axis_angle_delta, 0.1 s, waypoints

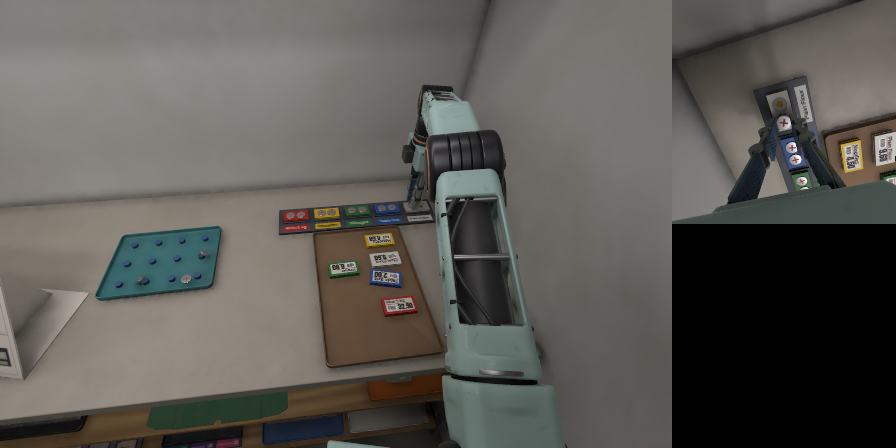R 718 -5 54, 0 0 -100, -98 -21 0, 23. Base. Camera 1 143 638, 71 7 -70, 10 -99 0

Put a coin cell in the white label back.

position: 0.0 0.2 -0.2; rotation: 0.04 -0.12 -0.99 0.9; gripper: 1.8
base: 0.0 0.0 0.0
